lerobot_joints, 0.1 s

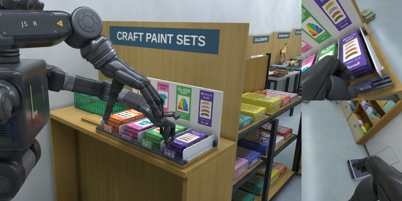R joints 4 122 18 119 106 -61 39, 384 -328 404, 0 0 -100, 100 0 0, 96, tips 15 -12 123, 21 106 124, 4 106 125, -13 107 122, -28 104 102. L joints 68 31 -79 89 32 -99 110, 557 208 96, 10 0 -100, -58 -81 -5, 7, tips 15 -31 124, 16 -63 126, 7 -43 74, -10 -40 66, -21 -40 58. Torso joints 378. Base. Camera 376 -965 613, 8 96 -26, 100 -7 2
{"right_j1.pos": 3.6, "right_j2.pos": 122.2, "right_j3.pos": 18.2, "right_j4.pos": 119.1, "right_j5.pos": 106.0, "right_j6.pos": -61.2, "right_j7.pos": 39.4, "right_grip.pos": 100, "right_thumb_x.pos": 15.0, "right_thumb_y.pos": -12.1, "right_thumb_z.pos": 123.1, "right_index_x.pos": 21.1, "right_index_y.pos": 105.7, "right_index_z.pos": 124.2, "right_middle_x.pos": 4.0, "right_middle_y.pos": 106.3, "right_middle_z.pos": 125.3, "right_ring_x.pos": -12.5, "right_ring_y.pos": 106.7, "right_ring_z.pos": 121.6, "right_little_x.pos": -28.1, "right_little_y.pos": 104.4, "right_little_z.pos": 102.2, "left_j1.pos": 68.4, "left_j2.pos": 31.0, "left_j3.pos": -79.2, "left_j4.pos": 89.1, "left_j5.pos": 32.4, "left_j6.pos": -99.1, "left_j7.pos": 109.6, "left_grip.pos": 7, "left_thumb_x.pos": 14.9, "left_thumb_y.pos": -31.0, "left_thumb_z.pos": 124.5, "left_index_x.pos": 15.5, "left_index_y.pos": -62.6, "left_index_z.pos": 125.6, "left_middle_x.pos": 6.6, "left_middle_y.pos": -43.3, "left_middle_z.pos": 73.6, "left_ring_x.pos": -9.8, "left_ring_y.pos": -40.3, "left_ring_z.pos": 66.0, "left_little_x.pos": -21.2, "left_little_y.pos": -39.7, "left_little_z.pos": 58.4, "t1.pos": 378.2, "forward.pos": 0.0, "left.pos": 0.0, "turn_left.pos": 0.0}

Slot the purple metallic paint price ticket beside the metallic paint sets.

{"right_j1.pos": 3.6, "right_j2.pos": 122.2, "right_j3.pos": 18.2, "right_j4.pos": 119.1, "right_j5.pos": 106.0, "right_j6.pos": -61.2, "right_j7.pos": 39.4, "right_grip.pos": 100, "right_thumb_x.pos": 14.9, "right_thumb_y.pos": -12.0, "right_thumb_z.pos": 123.1, "right_index_x.pos": 21.1, "right_index_y.pos": 105.6, "right_index_z.pos": 124.3, "right_middle_x.pos": 3.9, "right_middle_y.pos": 106.3, "right_middle_z.pos": 125.3, "right_ring_x.pos": -12.6, "right_ring_y.pos": 106.7, "right_ring_z.pos": 121.6, "right_little_x.pos": -28.2, "right_little_y.pos": 104.3, "right_little_z.pos": 102.2, "left_j1.pos": 68.3, "left_j2.pos": 31.3, "left_j3.pos": -79.2, "left_j4.pos": 89.5, "left_j5.pos": 32.4, "left_j6.pos": -99.1, "left_j7.pos": 109.7, "left_grip.pos": 7, "left_thumb_x.pos": 14.9, "left_thumb_y.pos": -31.1, "left_thumb_z.pos": 124.5, "left_index_x.pos": 15.5, "left_index_y.pos": -62.5, "left_index_z.pos": 125.6, "left_middle_x.pos": 6.6, "left_middle_y.pos": -43.4, "left_middle_z.pos": 73.4, "left_ring_x.pos": -9.9, "left_ring_y.pos": -40.5, "left_ring_z.pos": 65.4, "left_little_x.pos": -21.4, "left_little_y.pos": -39.6, "left_little_z.pos": 59.3, "t1.pos": 378.2, "forward.pos": 0.0, "left.pos": -0.1, "turn_left.pos": 0.0}
